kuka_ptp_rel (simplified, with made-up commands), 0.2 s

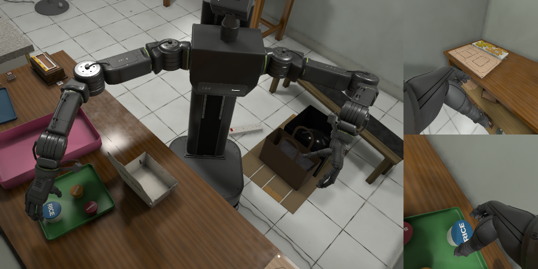R joints 92 63 -92 61 76 -55 26, 624 -535 69, 0 0 -100, 92 -39 0, 73, tips 13 -4 104, 18 81 105, 3 83 105, -10 83 102, -24 83 88. L joints 88 74 -71 111 89 -59 74, 534 252 200, 9 -68 -73, -94 -29 16, 81, tips 13 10 103, 18 -89 104, 3 -90 105, -11 -90 102, -24 -88 86. Torso joints 605. Base. Camera 1089 -156 994, -64 7 -76, 0 100 9

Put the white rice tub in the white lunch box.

R: PTP_REL {A1 -2.26, A2 -0.22, A3 0.04, A4 -0.34, A5 -0.29, A6 2.17, A7 0.59}
R: GRIP(67.8)
R: SET_thumb({thumb_x 0.0, thumb_y 2.5, thumb_z 0.6})
R: SET_index({index_x -0.1, index_y -1.2, index_z 0.1})
